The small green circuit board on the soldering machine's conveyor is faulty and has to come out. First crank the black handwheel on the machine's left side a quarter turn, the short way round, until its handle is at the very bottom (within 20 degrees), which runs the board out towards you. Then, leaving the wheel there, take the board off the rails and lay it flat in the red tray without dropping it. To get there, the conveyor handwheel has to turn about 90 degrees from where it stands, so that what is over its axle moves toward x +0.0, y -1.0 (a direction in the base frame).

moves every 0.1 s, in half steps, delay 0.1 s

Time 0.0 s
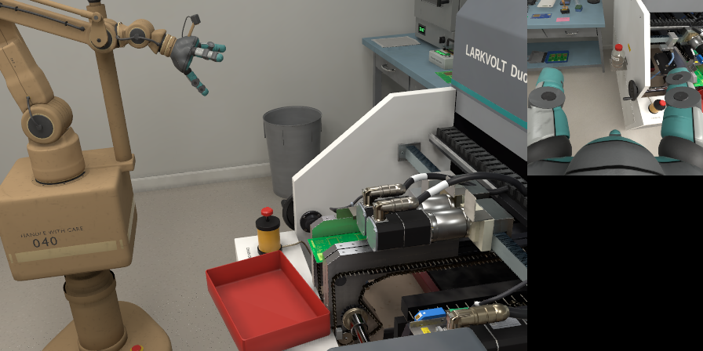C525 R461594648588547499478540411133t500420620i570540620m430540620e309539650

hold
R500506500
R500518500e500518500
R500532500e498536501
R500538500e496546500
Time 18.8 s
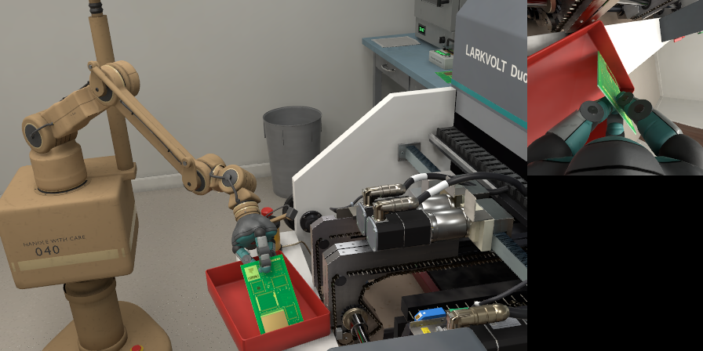C525 R491676514524561425432455442000t500493617i511506620m492505619e401591605

R493518516512500502500i501501496m497502498
R491524521514500503500t500498500i501501496m498501496
R488528524517500504500t500499499i502501497m497502498
R489532526519500503500t500494499i505503497m496502498
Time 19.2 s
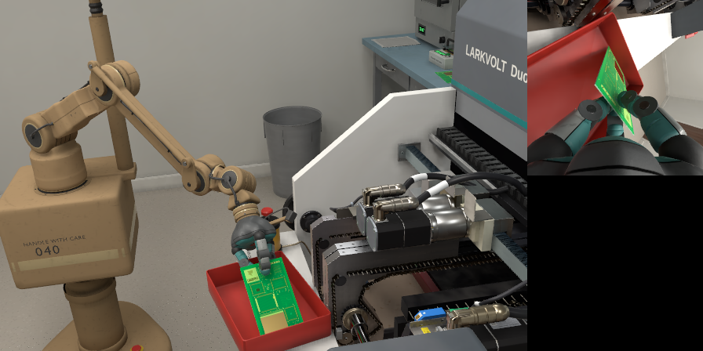C525 R489679517523567429433459439004t500491618i513508619m489506618e401591605

R489534526519500503500t500484500i511506499m490506501
R490538523519500505500t500478500i514508501m486508502
R491540521521500504500t500480501i514508503m484509503
R493540516521500504500t500487502i512507503m482510502
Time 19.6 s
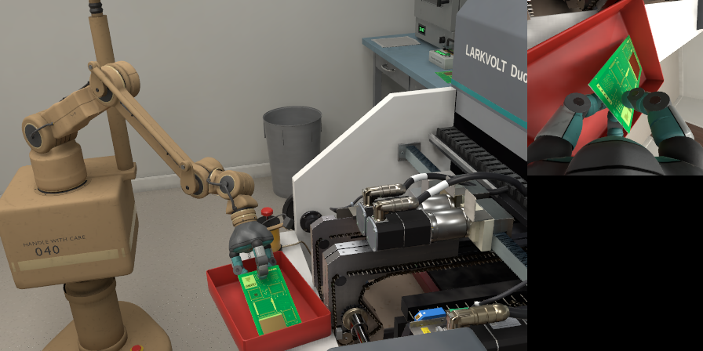C525 R487687522521576438434465434023t500479618i521512617m482510617e402591605

R495540513519500503500i507504502
R496536510514500503500m493504500
R497532508514500503500i501500500m499501500
R497524508514500503500i499499500m502499500
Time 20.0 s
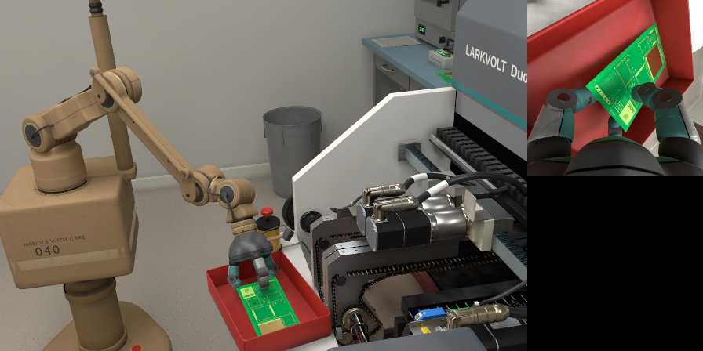C525 R486695525519584449434472430051t500466620i531518620m466519619e403595603

R496518510515500505500m503498500
R494510511512500504500m503498500
R494504511508500503500
R495500513507500501500
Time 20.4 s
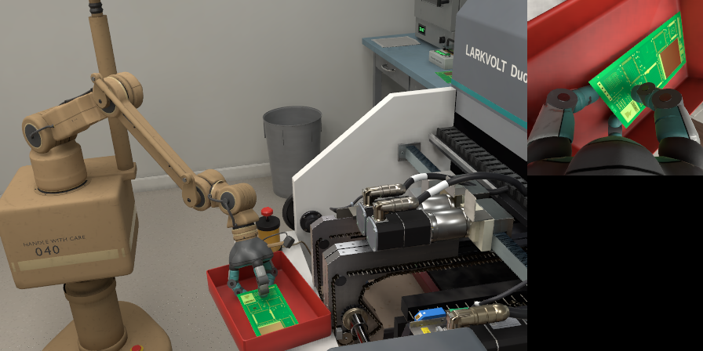C525 R486700527517589457435477427050t500466620i530517620m468518619e403597602

R495500515508500503500
R493500516
R495500513505500502500
hold
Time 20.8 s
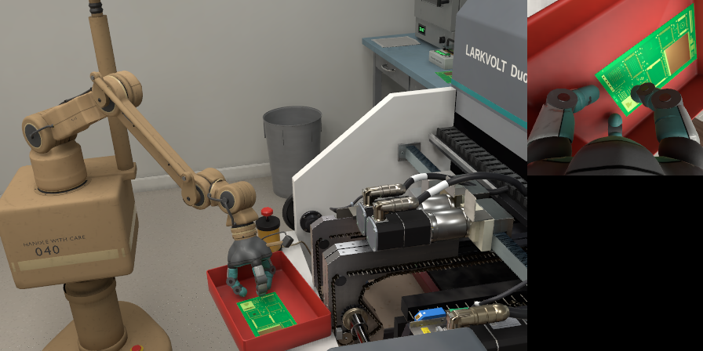C525 R484700530515591461436479426048t500466620i530517620m470517619e403596602

hold
hold
R498476501t500496500i503502500m497502500
R498452501t500493500i506504500m494503500
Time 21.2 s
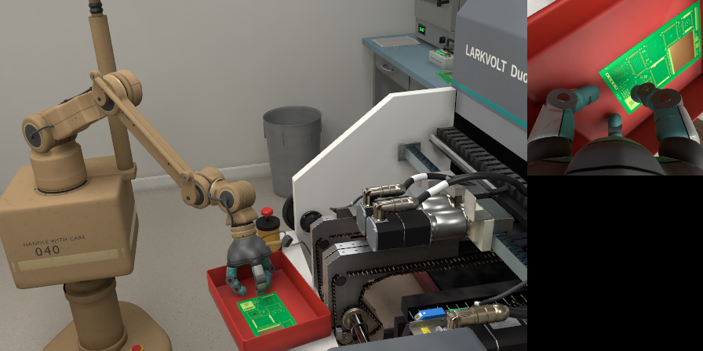C525 R484700531515591462436480426048t500466620i530517620m470517619e403596602

R494428502t500490500i509505500m492505500
R489414500t500489500i510506500m490506500
R473408502i508505500
R460408501t500495500
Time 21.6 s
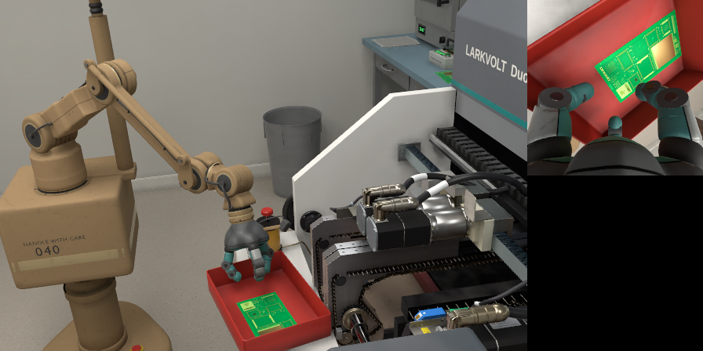C525 R483687531515592462436480426065t500456620i537521620m463521619e399588604

R454416504
R456428503
R465446504
R475462502
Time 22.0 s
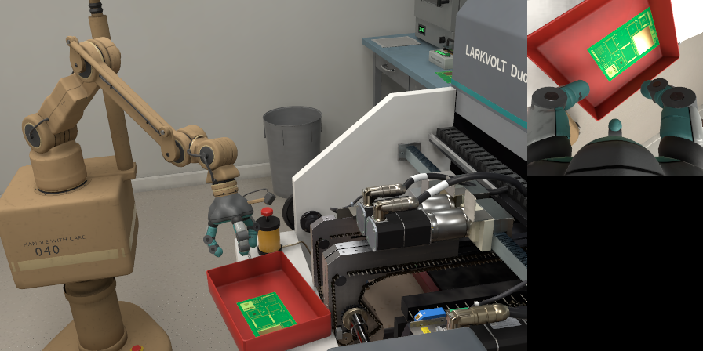C525 R475670532515591462436480426076t500452620i542524620m458524619e390574609

R487480501
R496492500
hold
hold
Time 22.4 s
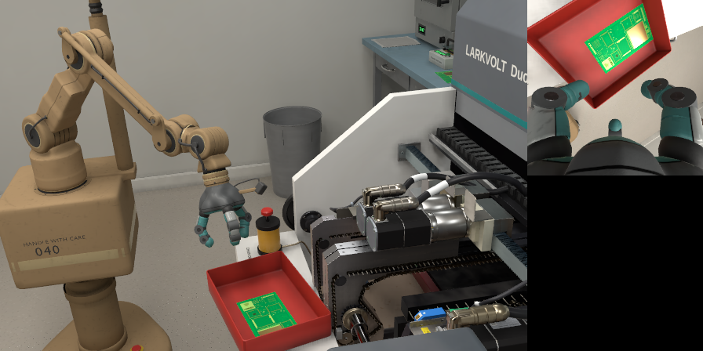C525 R471665532515591462436480426076t500452620i542524620m458524619e387570610

hold
hold
hold
hold
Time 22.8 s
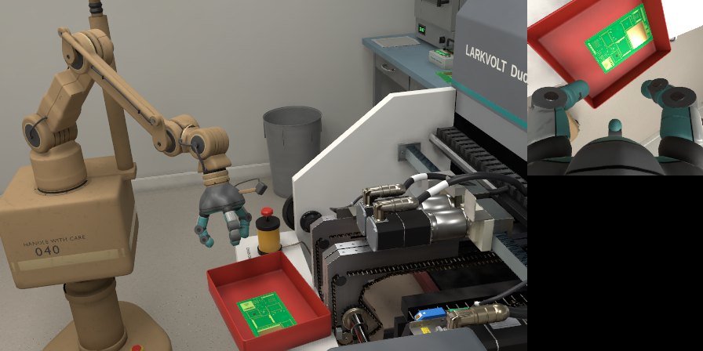C525 R471665532515591462436480426076t500452620i542524620m458524619e387570610

hold
hold
hold
hold
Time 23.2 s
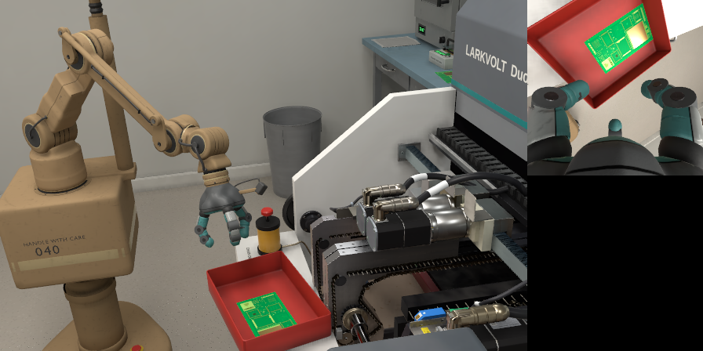C525 R471665532515591462436480426076t500452620i542524620m458524619e387570610

done
